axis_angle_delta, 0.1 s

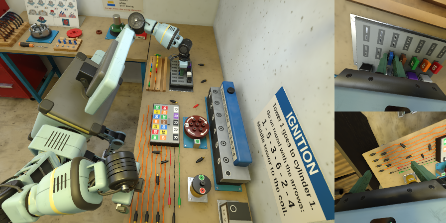R 441 -372 268, 0 0 -100, 0 100 0, 110. L 529 460 55, 1 0 -100, -14 99 0, 18. Base. Camera 543 -495 912, -5 58 -81, 98 17 6

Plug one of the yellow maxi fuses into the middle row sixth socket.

right position: 0.0 0.0 0.0
left position: -0.1 0.0 0.0
base: 0.0 0.0 0.0
